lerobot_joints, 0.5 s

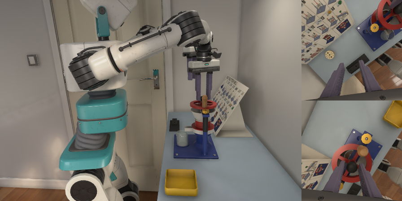R joints 110 4 -104 73 -67 84 -34, 486 18 250, 0 0 -100, -99 -15 0, 38. L joints 122 40 -112 88 114 -91 0, 497 237 308, 0 0 -100, -68 -74 0, 40. Torso joints 366. Base. Camera 186 -839 495, 6 96 -27, 99 -8 -6
{"right_j1.pos": 109.8, "right_j2.pos": 4.3, "right_j3.pos": -104.5, "right_j4.pos": 73.0, "right_j5.pos": -67.1, "right_j6.pos": 84.4, "right_j7.pos": -33.8, "right_grip.pos": 29, "left_j1.pos": 121.6, "left_j2.pos": 40.3, "left_j3.pos": -111.9, "left_j4.pos": 87.6, "left_j5.pos": 113.6, "left_j6.pos": -90.8, "left_j7.pos": 0.2, "left_grip.pos": 31, "t1.pos": 366.1, "forward.pos": 0.0, "left.pos": 0.0, "turn_left.pos": 0.0}

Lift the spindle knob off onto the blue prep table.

{"right_j1.pos": 114.0, "right_j2.pos": 2.9, "right_j3.pos": -110.9, "right_j4.pos": 73.3, "right_j5.pos": -60.9, "right_j6.pos": 80.1, "right_j7.pos": 28.0, "right_grip.pos": 29, "left_j1.pos": 121.5, "left_j2.pos": 40.3, "left_j3.pos": -112.0, "left_j4.pos": 87.8, "left_j5.pos": 113.5, "left_j6.pos": -90.6, "left_j7.pos": 0.3, "left_grip.pos": 31, "t1.pos": 368.3, "forward.pos": 0.0, "left.pos": 0.0, "turn_left.pos": 0.0}
